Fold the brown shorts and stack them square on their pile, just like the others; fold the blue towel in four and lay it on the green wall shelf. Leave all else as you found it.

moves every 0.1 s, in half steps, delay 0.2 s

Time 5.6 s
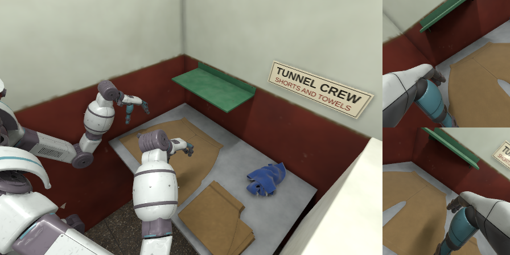C542 R483683394500600500570500571119t521486652i530630654m506630655e471669266 L418688482500600500430500428119t521513652i530370654m506370654e339724433

hold
R503494493496504498500
R507486483492508496500
R511478470489512491500
R514472464485514489500
R517470459482516488500
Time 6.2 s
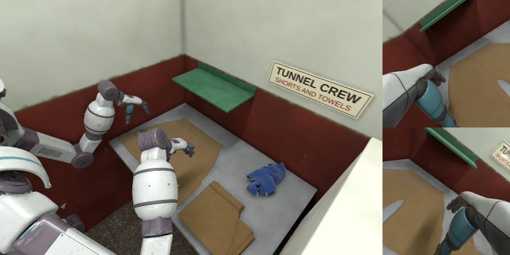C542 R485681391502600497573501569119t521486652i530630654m506630655e472668267 L418688482500600500430500428119t521513652i530370654m506370654e339724433

R518466456479518488500
R518464453476520487500e523452508
R520464452476522487500e526430506
R522462451478522486500e523426501
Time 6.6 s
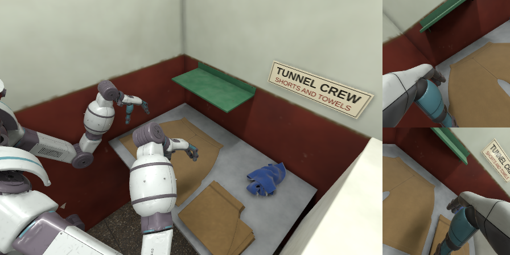C542 R488675382509598484581502559119t521486652i530630654m506630655e475663268 L418688482500600500430500428119t521513652i530370654m506370654e339724433

R520466452478520486500e518434502
R517470459480516489500e514442500
R514478471484512491500e512450499
R509482479488510494500e510448500
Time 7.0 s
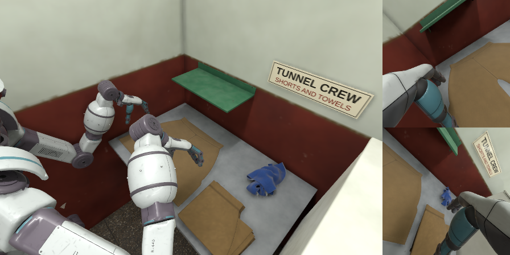C542 R492668372515594469588502547119t521486652i530630654m506630655e479648268 L418688482500600500430500428119t521513652i530370654m506370654e339724433

R511484480491508494500e507438495
R509486479491508494500e504434492
R508486480492508496500e503436493
R507486483492508496500e503440493
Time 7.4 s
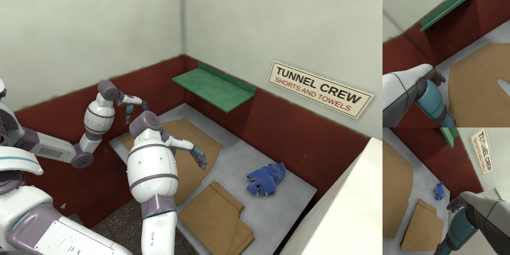C542 R495664366517589458592501539119t521486652i530630654m506630655e481637267 L418688482500600500430500428119t521513652i530370654m506370654e339724433

R506492488e499456496
R503496493497502500500
R500500497
hold
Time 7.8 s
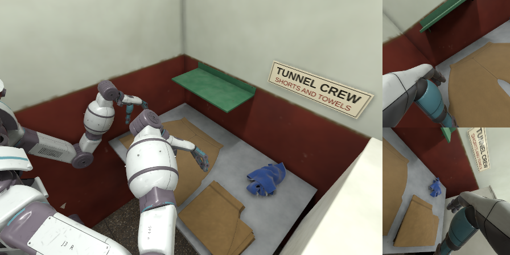C542 R496661362517587453594500535119t521486652i530630654m506630655e481625265 L418688482500600500430500428119t521513652i530370654m506370654e339724433

hold
R500500503
R498502504503500500500
R497508507506500501500
R495514511507502503500
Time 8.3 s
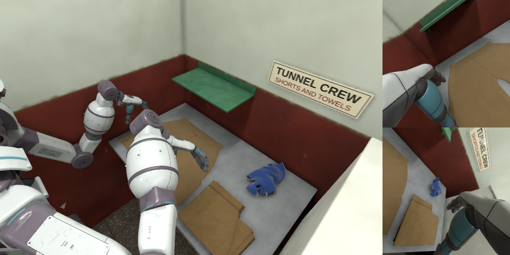C542 R496661362517587453594500535119t521486652i530630654m506630655e481625265 L418688482500600500430500428119t521513652i530370654m506370654e339724433

R493518517509502506500
R491522521512502506500
R487526526516504509500
R485530530520504511500
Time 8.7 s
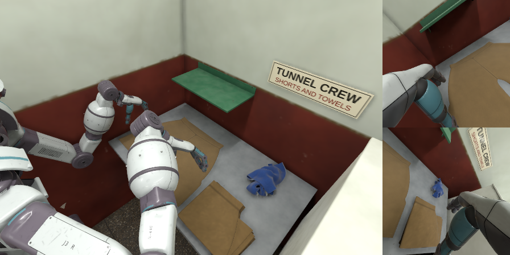C542 R495664365514590458594501534119t521486652i530630654m506630655e482625266 L418688482500600500430500428119t521513652i530370654m506370654e339724433

R480534534521506512500
R478538538523508516500
R471542542524508517500
R468542545528510519500
